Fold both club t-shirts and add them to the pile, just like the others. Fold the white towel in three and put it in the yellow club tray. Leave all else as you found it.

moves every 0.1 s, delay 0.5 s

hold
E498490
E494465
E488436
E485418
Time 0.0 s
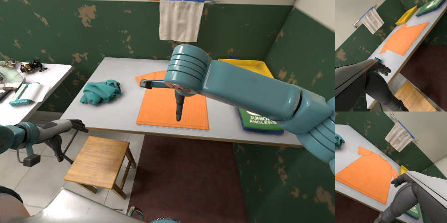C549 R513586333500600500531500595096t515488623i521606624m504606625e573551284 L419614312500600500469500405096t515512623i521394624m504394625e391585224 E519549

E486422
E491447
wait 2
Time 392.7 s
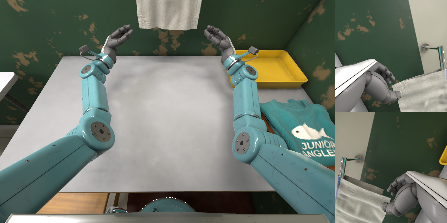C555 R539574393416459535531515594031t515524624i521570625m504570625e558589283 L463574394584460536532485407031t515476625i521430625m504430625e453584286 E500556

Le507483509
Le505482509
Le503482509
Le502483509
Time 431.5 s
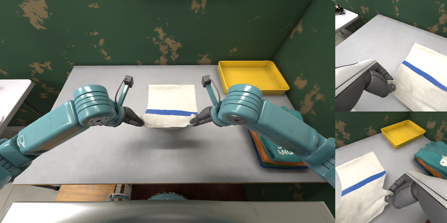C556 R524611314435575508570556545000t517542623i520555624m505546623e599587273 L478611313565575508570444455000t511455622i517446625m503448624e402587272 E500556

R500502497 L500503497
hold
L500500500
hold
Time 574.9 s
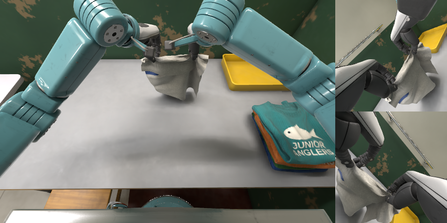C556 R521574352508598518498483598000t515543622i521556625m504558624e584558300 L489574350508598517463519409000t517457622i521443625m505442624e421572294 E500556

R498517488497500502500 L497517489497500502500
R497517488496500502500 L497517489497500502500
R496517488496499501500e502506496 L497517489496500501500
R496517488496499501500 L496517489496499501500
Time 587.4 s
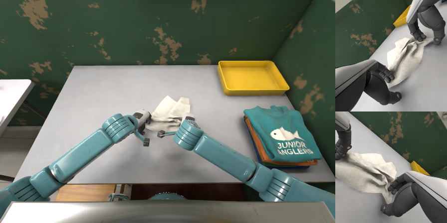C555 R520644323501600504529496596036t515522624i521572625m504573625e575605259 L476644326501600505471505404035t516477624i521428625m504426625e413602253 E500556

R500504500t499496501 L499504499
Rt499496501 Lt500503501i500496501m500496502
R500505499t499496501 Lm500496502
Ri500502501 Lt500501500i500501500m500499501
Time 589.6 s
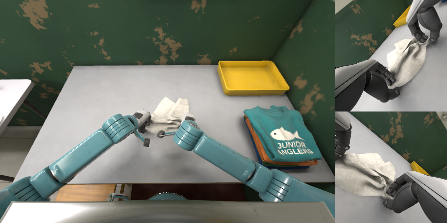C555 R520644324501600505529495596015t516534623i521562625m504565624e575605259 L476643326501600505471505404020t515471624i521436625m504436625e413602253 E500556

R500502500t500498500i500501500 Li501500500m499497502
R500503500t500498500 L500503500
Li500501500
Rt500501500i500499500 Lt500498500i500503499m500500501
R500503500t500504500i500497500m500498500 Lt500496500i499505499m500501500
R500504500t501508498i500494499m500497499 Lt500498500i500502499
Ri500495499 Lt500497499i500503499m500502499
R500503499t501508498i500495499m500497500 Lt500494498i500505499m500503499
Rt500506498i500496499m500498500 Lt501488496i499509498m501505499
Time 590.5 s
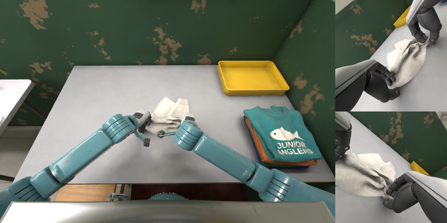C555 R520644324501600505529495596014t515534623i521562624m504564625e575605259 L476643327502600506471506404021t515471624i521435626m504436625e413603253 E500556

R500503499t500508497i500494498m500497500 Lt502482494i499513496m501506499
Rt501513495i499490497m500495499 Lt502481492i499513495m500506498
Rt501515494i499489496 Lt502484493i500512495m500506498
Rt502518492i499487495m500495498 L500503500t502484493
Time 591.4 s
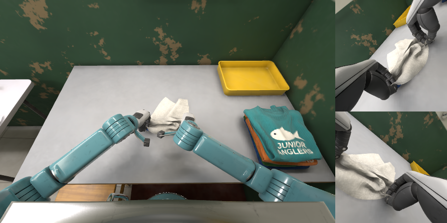C555 R519644324500600505529495596000t516542622i520556624m504558624e575605259 L476644327502600505471506404000t517458621i521444624m504444623e413603253 E500556

R500503500 L499503500
Li498515494
hold
Rm500494498 Lt501480491i498516493m500506497
R501504500
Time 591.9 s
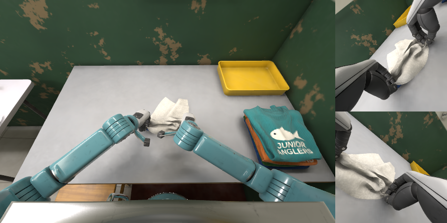C555 R519644324500600505529495596000t517542622i522556624m504557624e575605259 L476644327502600505471506404000t516458622i520444624m504445623e413603253 E500556

Rt502521491 Li498516493
Rm500494497
Ri499484493
Rm501493497 Lm500506498
L499503500
hold
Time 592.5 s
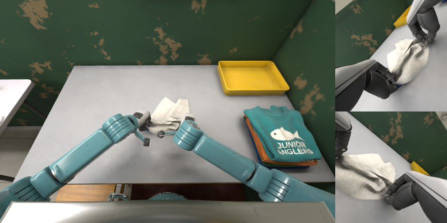C555 R519644324500600505529495596000t516542622i521556624m504556624e575605259 L476644327502600505471506404000t518459622i523445625m504446623e413603253 E500556

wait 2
Li500517493
hold
Lm501506497
Lt502479491
hold
R501503499 L500501499
R501500500 L500499499
R501495500 L500495500499501501500m500507497
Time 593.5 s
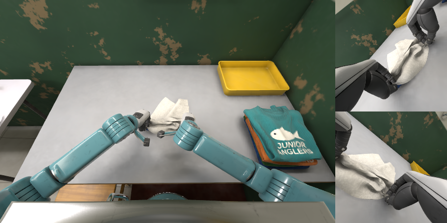C555 R519644324500600505529495596000t515542623i519556625m504556624e575605259 L476643327502600505471506404000t516459622i521445625m504447624e413602253 E500556

R501488501499499500500t503521490 L500489501499502501500t502479490
R500482502 L500483501499502501500
R500480503499499500500 L500480501499502501500t502478490i498517492
R500479503499498500500 L501479501
R500479503500497500500 L501479501
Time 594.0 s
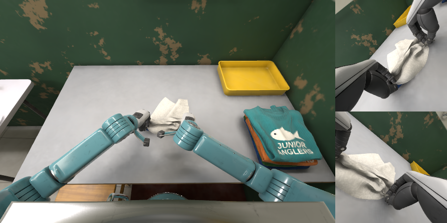C555 R520644324501600505529495596000t515542623i519556625m505556624e575605259 L476643326501600505471505404000t517459623i521445625m504447624e413602253 E500556

R501478504501496499500 L501479502501499500500
R500479504503495499500 L500479503503498500500t504478490
R500479505504494500500e508494509 L500479504504498500500
R501479506504494500500 L501479504504497500500
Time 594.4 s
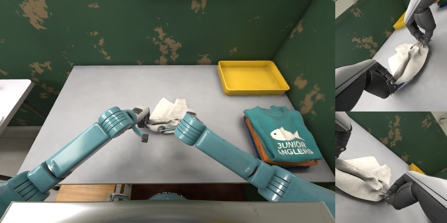C555 R520636324500600504527497596000t515542623i519556625m505555624e575604261 L476636327500600504468503405000t515459623i519445625m504448624e412601256 E500556

R501480506504494499500 L501479504504497500500
R501480506504494499500 L501479505504497500500
R501480506504495500500i501483493 L500480505504497500500
R501479507504495500500 L501480505505498500500
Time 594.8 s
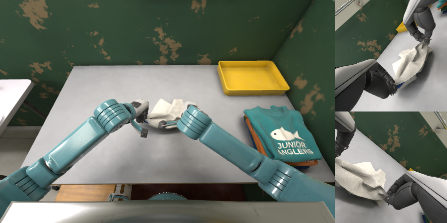C555 R520627326501600506521494598000t515542622i519557625m505555624e575603264 L476627328500600506470506405000t514459623i517445625m504448624e412600259 E500556

R500480507505495499500 L501480506505498500500
R500480507505496499500 L500480506505498499500
R500480508505496499500 L500480507505498499500
R501480509505496499500t502522490e505491510 L500480507505499500500e500495510
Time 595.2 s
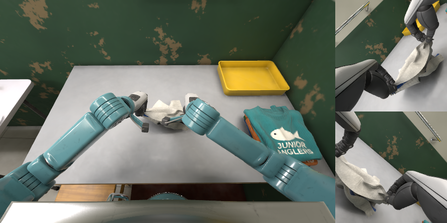C555 R520618329501599513512487599000t515542622i519557625m505555624e578600268 L477617330500599512474512404000t514459623i517445625m504448624e414600262 E500556

R501481509505496499500 L500481508505499500500
R500481508505496499500 L499481509505498500500
R500482508504496499500i499483493 L499482508504498500500
R500484508504496499500 L499484507504499500500
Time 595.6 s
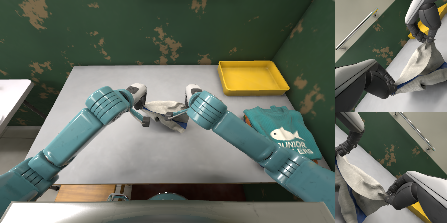C555 R520609332500598520505480598000t516542623i521556625m505555624e580598271 L477609333500598520477519405000t514459623i517445625m504447624e415599264 E500556

R500488507503497500500 L500488506503499499500
R500492505502498500500 L500491504502499499500
R500495502i501482492 L500496502
L500499501501500500500
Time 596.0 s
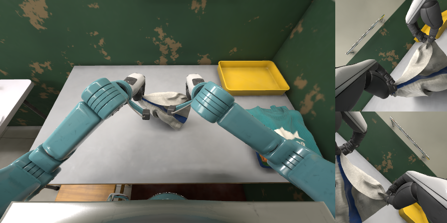C555 R520600336501596527499473596000t516542623i520556625m505555624e581595275 L476600336500596527479526406000t514459623i517445625m504447624e416597268 E500556

R500500500
Rm500493497
Ri496483493
hold
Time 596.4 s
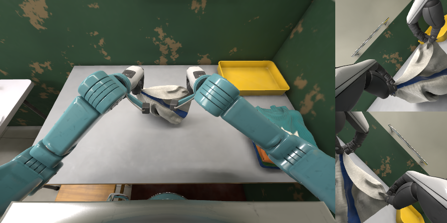C555 R520596339500595530495470595000t516542623i519557625m505555624e582593278 L476595339500595530481530407000t514459623i517445625m504447624e417596271 E500556

hold
hold
Rt503523490i499482492
hold
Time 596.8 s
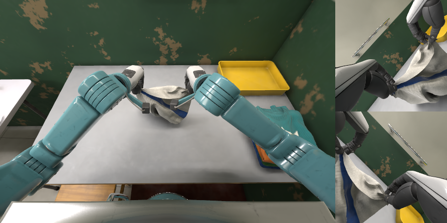C555 R520596339500595530495470595000t517542623i524555625m505555624e582592278 L476595339500595531481530407000t514459623i517445625m504447624e417596271 E500556

Rm500493497
Rt501523489
Rt501524489m500492496
hold
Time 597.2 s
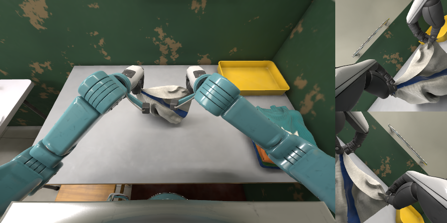C555 R520596339500595530495470595000t516542623i521556625m504555624e582592278 L476595339500595531481530407000t514459623i517445625m504447624e417596271 E500556

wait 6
R500498501501500500500 L500498501
R500496502 L500495502501500500500
R500491504502499500500 L500491504502500500500
R500487507503499499500 L500488506503500500500
R500484509504499499500 L500484509504499500500
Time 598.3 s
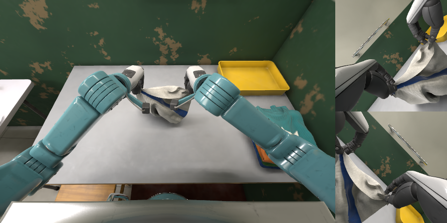C555 R520596339500595530495470595000t516543623i526554625m504555625e582592278 L476595339500595531481530407000t514459623i517445625m504447624e417596271 E500556

R500482510505499500500 L499482510505499500500
R501482510505499500500 L499482511505500500500
R501482511505499500500e502490509 L500482511505500500500
R500482512505498500500 L500482512505499500500
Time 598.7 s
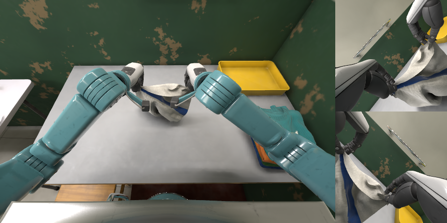C555 R520593340500594533494467594000t516543623i526554625m504555625e582592279 L476593340500594533480532407000t514459623i517445625m504447624e418595272 E500556

R500482512505498499500 L500482512505499500500
R501482512505499499500 L500483512505500500500
R500482512506499500500 L499483512505500499500
R500483513505499500500 L499483512505499499500
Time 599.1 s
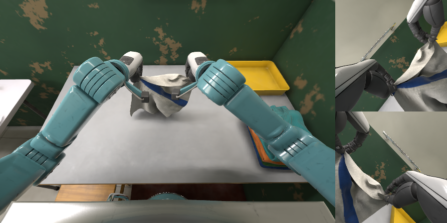C555 R521585345500592539493461592000t516543623i526554625m504555625e581589282 L476585345500592539481538410000t514459623i517445625m504447624e419593276 E500556

R501483513505500500500 L500483513504499500500
R501484513504500500500 L500483514504500500500
R500484513504500500500 L500484514504500500500e500491510
R500484514504499500500 L500484513505500499500e500491509
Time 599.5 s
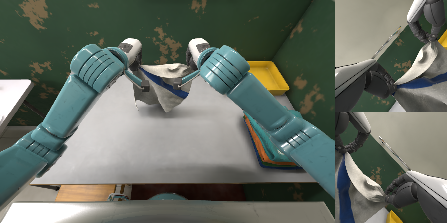C556 R521577350500589546490455589000t516543623i526553625m504555625e582585286 L476577350499589546482545413000t514459623i517445625m504447624e420590280 E500556

R500484514505499500500 L499485514505499499500
R501485515505500500500 L499484515504499500500
R501484515504500500500 L500484515504500500500
R501484515504500499500 L500485515504500499500
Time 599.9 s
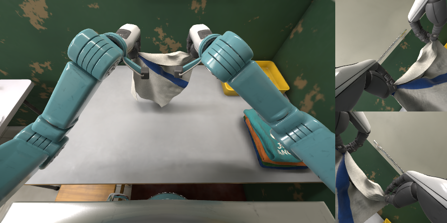C555 R521570356500586551490449585000t516543623i526553625m504555625e581582289 L476570356500586551483550415000t514459623i517445625m504447624e421587284 E500556

R500485515504499499500 L499485515504499499500
R500486515504499500500 L500485516505499500500
R500486516504500500500e500490506 L500486516505500500500
R500487515504500500500 L500488514504500500500
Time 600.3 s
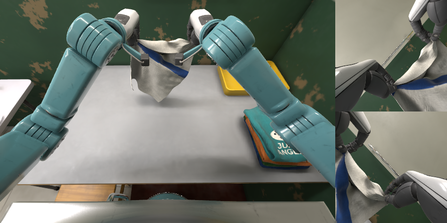C555 R521563363500582557489443582000t516543623i526553625m504555625e580579292 L476563363499583556484555418000t514459623i517445625m504447624e422583288 E500556

R500489512504500500500 L499489512503500499500
R500493508 L500493508502500499500
R500496505 L500496505502500500500
R500498502501500500500 L500498503
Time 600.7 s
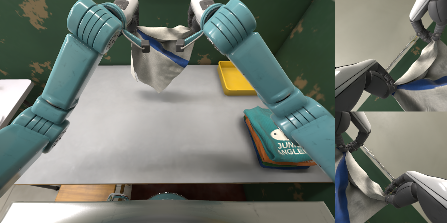C555 R521556370500579561488439578000t516543623i526553625m504555625e579575295 L476556370499579561484560422000t514459623i517445625m504447624e424580291 E500556

hold
hold
hold
hold
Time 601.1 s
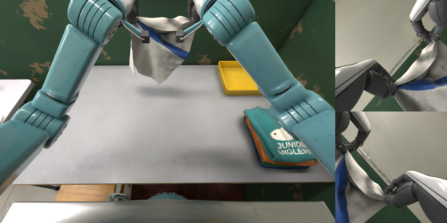C556 R521552374500577564488436576000t516543623i526553625m504555625e579572297 L475553374500577564485563424000t514459623i517445625m504447624e425577293 E500556

hold
hold
hold
hold
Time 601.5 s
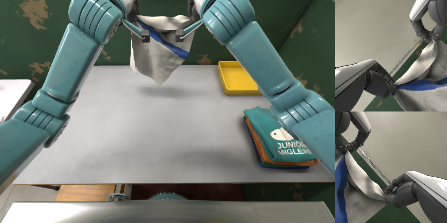C555 R521552375500576565488436575000t516543623i526553625m504555625e579572297 L475552375500576565485564425000t514459623i517445625m504447624e425577293 E500556

hold
hold
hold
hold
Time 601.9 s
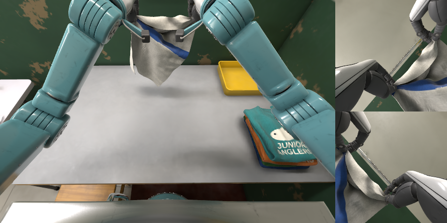C555 R521552375500576565488436575000t516543623i526553625m504555625e579572297 L475552375500576565485564425000t514459623i517445625m504447624e425577293 E500556

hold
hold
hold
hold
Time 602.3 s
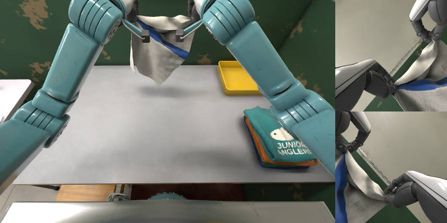C555 R521552375500576565488436575000t516543623i526553625m504555625e579572297 L475552375500576565485564425000t514459623i517445625m504447624e425577293 E500556

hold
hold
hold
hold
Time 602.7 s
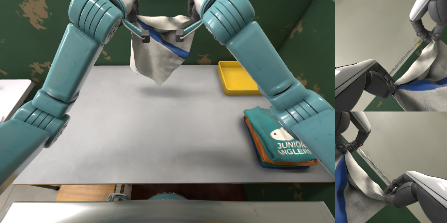C555 R521552375500576565488436575000t516543623i526553625m504555625e579572297 L475552375500576565485564425000t514459623i517445625m504447624e425577293 E500556

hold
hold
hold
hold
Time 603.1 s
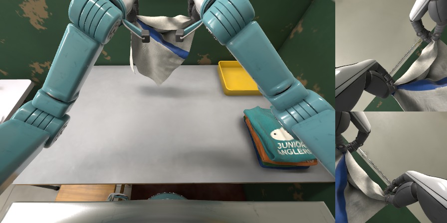C555 R521552375500576565488436575000t516543623i526553625m504555625e579572297 L475552375500576565485564425000t514459623i517445625m504447624e425577293 E500556

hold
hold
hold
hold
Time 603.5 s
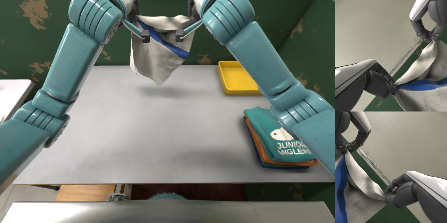C555 R521552375500576565488436575000t516543623i526553625m504555625e579572297 L475552375500576565485564425000t514459623i517445625m504447624e425577293 E500556

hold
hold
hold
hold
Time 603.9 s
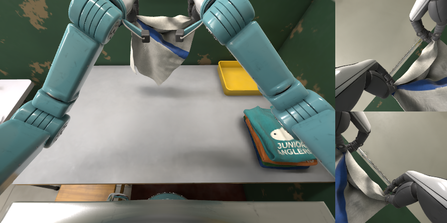C555 R521552375500576565488436575000t516543623i526553625m504555625e579572297 L475552375500576565485564425000t514459623i517445625m504447624e425577293 E500556

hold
R500500500499500500500 L500502500499500500500
L500506500
R499499499499501501500 L501510501499501501500
R498500498498501502500 L501512502498501501500
R498500498498501501500 L501513502498501501500
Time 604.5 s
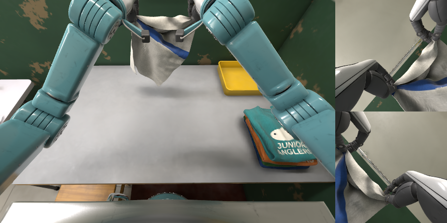C555 R521552375500576565488436575000t516543623i526553625m504555625e579572297 L475552375500576565485564425000t514459623i517445625m504447624e425577293 E500556

R499500498498502501500 L502514502498502501500
R499499498498502501500 L501514502498502501500
R498499499498501501500 L501513502498501501500
R498500499498501501500 L501513502498501501500
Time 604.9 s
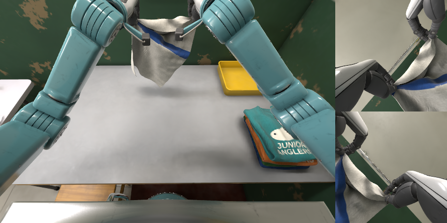C555 R521552374500577564489437577000t516543623i526553625m504555625e578571297 L476555375500577564484563424000t514459623i517445625m504447624e425578292 E500556

R499500498498502502500 L502514502498502501500
R499499498 L501514502498502501500
R499499498498501501500 L501513502
R499499499498501501500 L501510502499501501500
